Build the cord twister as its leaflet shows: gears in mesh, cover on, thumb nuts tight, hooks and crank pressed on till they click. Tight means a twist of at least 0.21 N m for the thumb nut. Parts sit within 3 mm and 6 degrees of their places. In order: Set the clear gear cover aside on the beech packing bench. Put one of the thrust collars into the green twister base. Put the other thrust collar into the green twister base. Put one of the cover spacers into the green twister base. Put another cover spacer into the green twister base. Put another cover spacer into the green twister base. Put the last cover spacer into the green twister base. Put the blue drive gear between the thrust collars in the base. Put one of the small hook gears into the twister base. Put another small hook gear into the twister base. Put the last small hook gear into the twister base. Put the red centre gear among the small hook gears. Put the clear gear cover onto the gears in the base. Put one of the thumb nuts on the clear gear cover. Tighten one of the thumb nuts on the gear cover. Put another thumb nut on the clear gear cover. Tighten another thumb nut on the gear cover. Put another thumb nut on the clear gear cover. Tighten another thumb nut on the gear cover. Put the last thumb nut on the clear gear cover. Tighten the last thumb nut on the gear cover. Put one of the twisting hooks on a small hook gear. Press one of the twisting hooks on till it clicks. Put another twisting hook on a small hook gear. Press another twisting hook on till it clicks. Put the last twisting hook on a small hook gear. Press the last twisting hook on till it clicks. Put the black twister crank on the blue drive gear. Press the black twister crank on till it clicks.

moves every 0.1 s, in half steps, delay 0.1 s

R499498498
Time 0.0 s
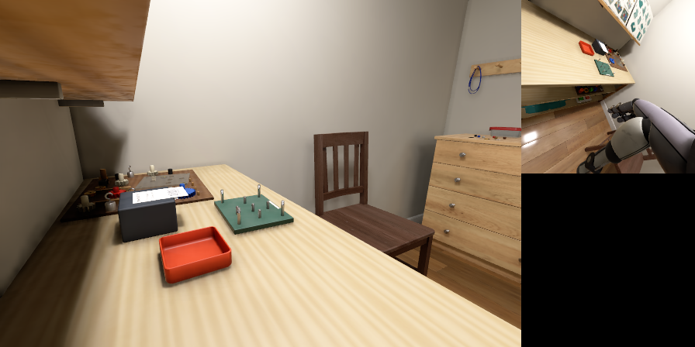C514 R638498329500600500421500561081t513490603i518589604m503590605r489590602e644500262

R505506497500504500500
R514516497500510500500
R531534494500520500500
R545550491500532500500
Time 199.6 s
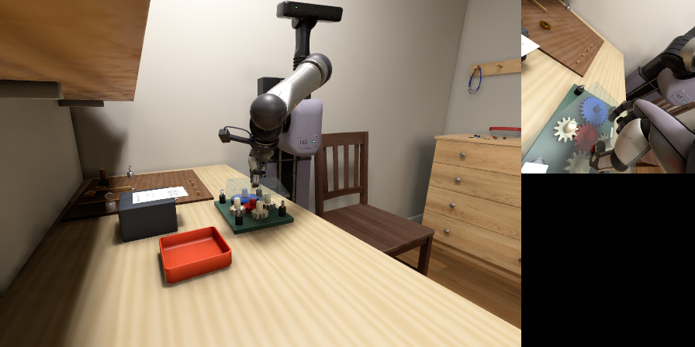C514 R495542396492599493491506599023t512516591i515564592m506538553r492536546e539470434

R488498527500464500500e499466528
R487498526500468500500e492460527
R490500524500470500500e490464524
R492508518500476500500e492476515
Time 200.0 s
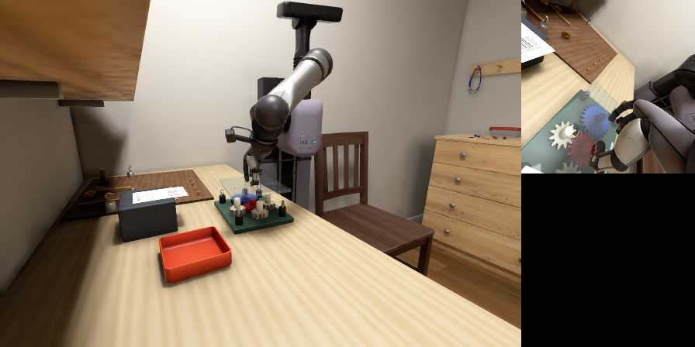C514 R493542400494599491471506595023t512516591i515564592m506538553r492536546e540465439

R494516515500482500500e497490506
R498516508
hold
Rt502514494i502483493
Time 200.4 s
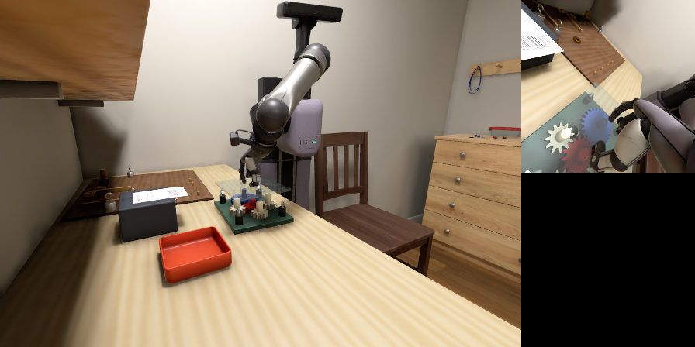C514 R492545403495599491460506591023t512516591i515564592m506538553r492536546e539462440

hold
R501498502498500501500
hold
hold
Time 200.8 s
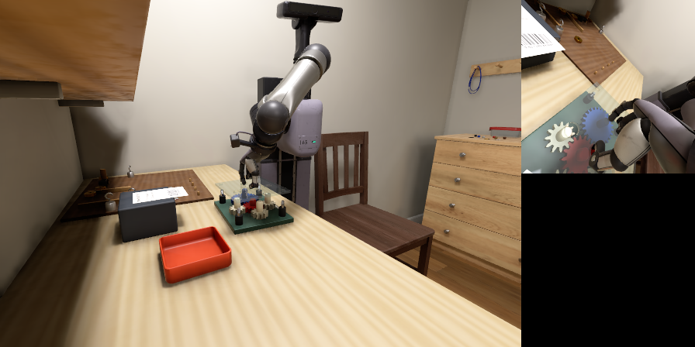C514 R492545403495599491459506591023t513515591i515564592m506538553r492536546e539462440

hold
R501502502
R500508500
R501510502
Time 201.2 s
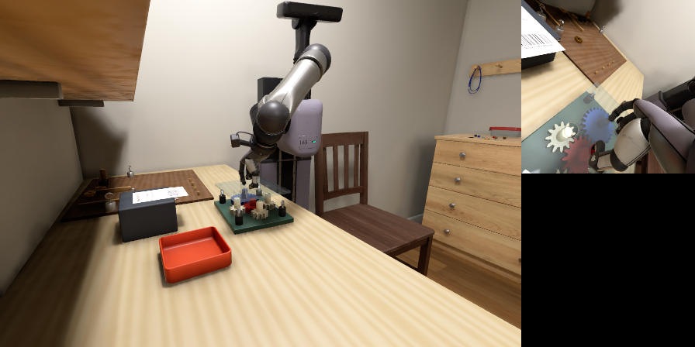C514 R492545403494599490459507591023t513515591i515564592m506538553r492536546e539462440

hold
R502502504
R502500504
hold
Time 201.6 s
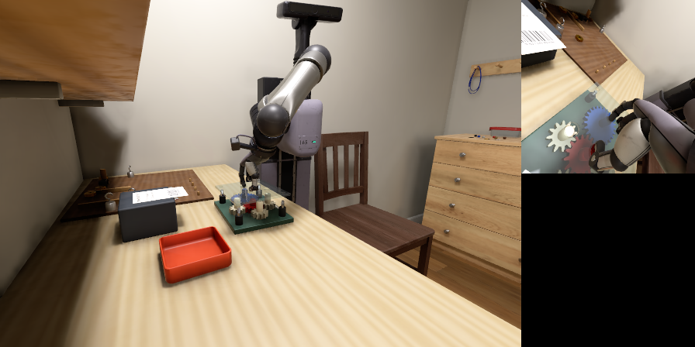C514 R492547403494599490459507591023t513515591i515564592m506538553r492536546e539463440

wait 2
R501500502501500502500
R503502501501502506500
R503502501502504508500e503506496
R504502500500504509500
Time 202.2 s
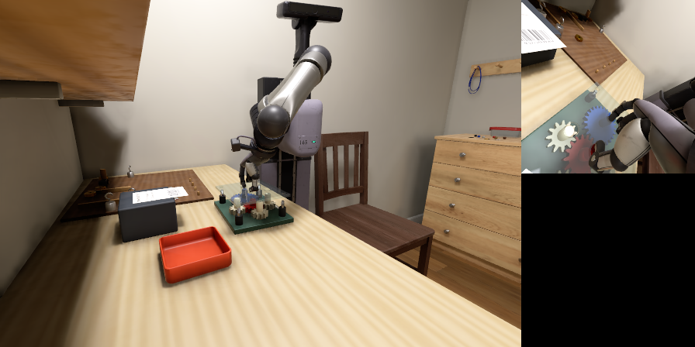C514 R492547403493599491459506591023t513515591i515564592m506538553r492536546e540464439

R503506501500504504500
R503508501
R501506502
hold
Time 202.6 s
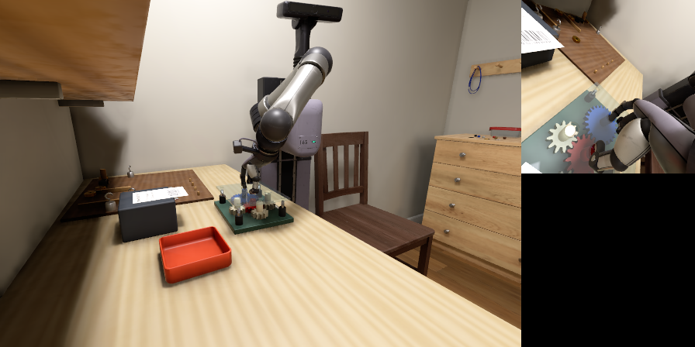C514 R492549402490599492461504592023t513515591i515564592m506538553r492536546e540465439

hold
R501502502t501511497i501488496
Rt500504499i500496499
Rt500499500i500501500
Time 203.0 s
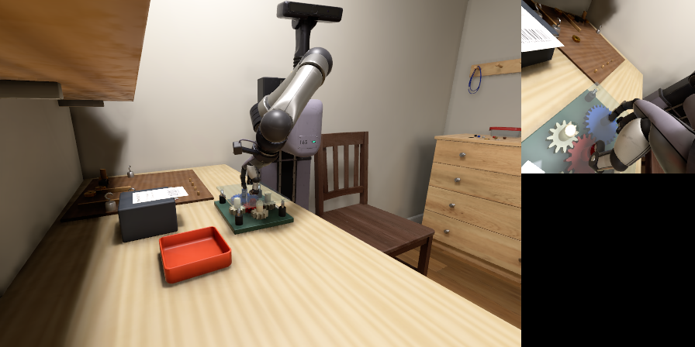C514 R492549402490599492461504592023t513515592i515564592m506538553r492536546e540465438

Rt500498500i500503501
Rt499497500i500505501
Rt498496500i500506501
R501500502i499506501
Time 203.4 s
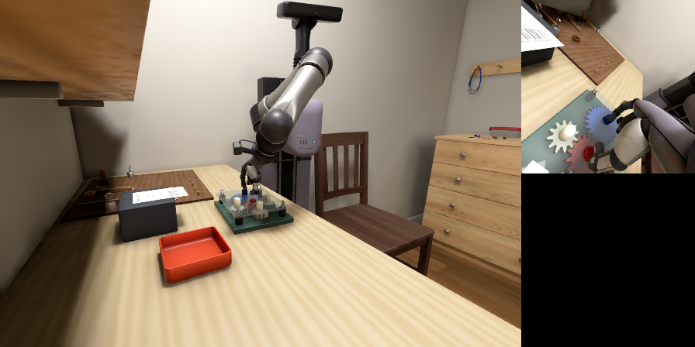C514 R492549402490599492461504592025t513513592i515564591m506538553r492536546e540465438

Ri499506501
Ri499506501
Ri499506501
Rt501499499
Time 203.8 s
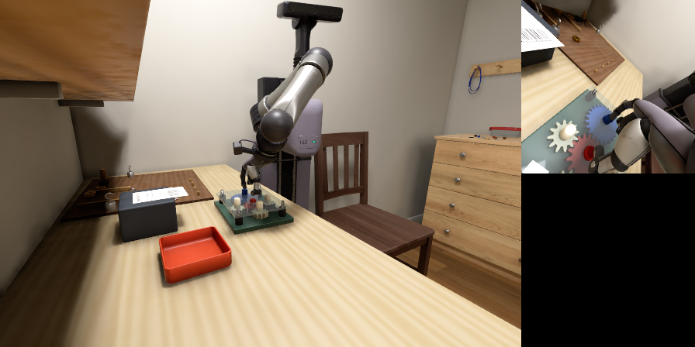C514 R492549402490599492461504592030t511510592i514568591m506538553r492536546e540465438

R501500502i499505501
hold
R501498502i500504502
R501496502
R499492503
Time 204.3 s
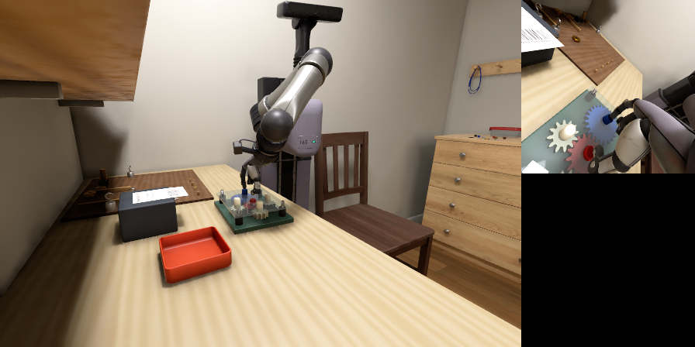C514 R492549402490599492461504592032t512510591i514572592m506538553r492536546e540465438

R499486503i500501501
R499478503
R501472502t501500500i500496499m500499504r500498503
R501474502504500498500i500495498m500498506r500499504
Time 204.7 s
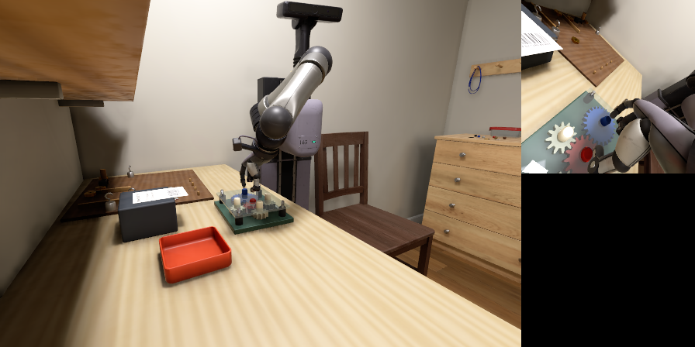C514 R492547403490599492461504592033t512510591i514573593m506538553r492536547e540464439

R500478500506500494500t501501500i499496499m500499506r500499504
R499480498509500488500i499498499m500500505r500499505
R497480499512500484500m500501504r500499504
R499480498510500485500r500499504
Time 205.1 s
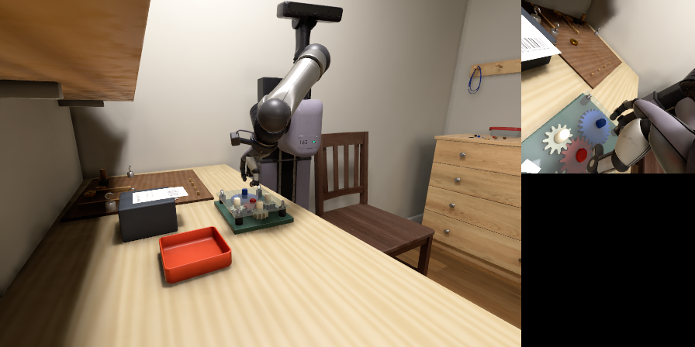C514 R492543402494600495462502592029t513510591i513568591m506536560r492534553e539462440

R500484500508500489500
hold
hold
R501498502502500499500
